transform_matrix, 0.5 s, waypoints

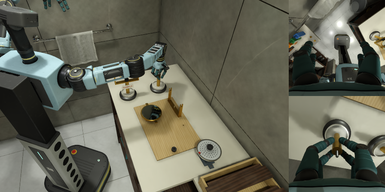R 530 -509 111, -1 0 -100, -81 58 0, 9, tips 19 -13 131, 19 12 131, -19 12 131, -19 -12 131. L 492 147 514, 0 0 -100, 0 -100 0, 112, tips 19 66 131, 19 -66 131, -19 -66 131, -19 66 131. Base. Camera -524 -781 986, 67 24 -70, 33 -94 -1
right matrix: -0.582 -0.813 -0.005 0.530 -0.813 0.582 0.001 -0.509 0.002 0.005 -1.000 0.111; gripper: 0.009; thumb: 0.019 -0.013 0.131; index: 0.019 0.012 0.131; middle: -0.019 0.012 0.131; ring: -0.019 -0.012 0.131
left matrix: 1.000 0.001 0.000 0.492 0.001 -1.000 0.000 0.147 0.000 0.000 -1.000 0.514; gripper: 0.112; thumb: 0.019 0.066 0.131; index: 0.019 -0.066 0.131; middle: -0.019 -0.066 0.131; ring: -0.019 0.066 0.131
base: 0.000 0.000 0.000

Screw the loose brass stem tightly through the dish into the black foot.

right matrix: 0.654 -0.757 -0.002 0.531 -0.757 -0.654 0.003 -0.509 -0.003 -0.001 -1.000 0.112; gripper: 0.008; thumb: 0.019 -0.012 0.131; middle: -0.019 0.012 0.130; ring: -0.019 -0.012 0.130
left matrix: 1.000 0.001 0.001 0.491 0.001 -1.000 -0.001 0.147 0.001 0.001 -1.000 0.514
